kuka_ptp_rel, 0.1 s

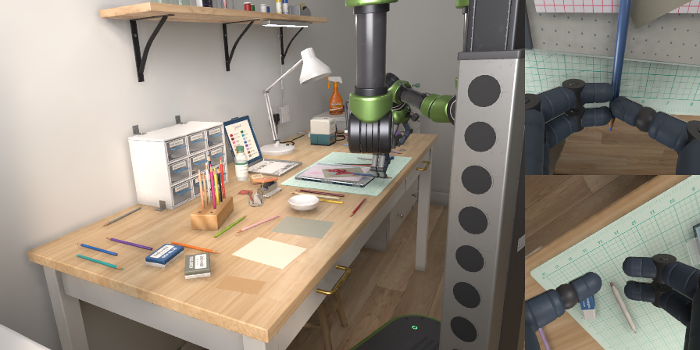R joints 13 -10 114 -40 -96 -105, 381 -360 820, 0 0 -100, 9 100 0, 17, tips 0 -18 129, 12 17 130, -12 17 130. L joints -56 -3 97 13 -56 160, 305 -150 760, 0 0 -100, 30 -95 0, 0, tips 0 8 128, 12 -8 131, -12 -8 131. Torso joints 630. Base. Camera -493 996 1188, 75 -60 -28, -63 -77 -6

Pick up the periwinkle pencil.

R: GRIP(17.4)
L: PTP_REL {A1 -0.05, A2 0.05, A3 -0.13, A4 -0.02, A5 0.08, A6 0.04}
L: SET_thumb({thumb_x 0.0, thumb_y 4.5, thumb_z 3.6})
L: SET_index({index_x 0.0, index_y -4.0, index_z 3.0})
L: SET_middle({middle_x 0.0, middle_y -4.0, middle_z 2.6})
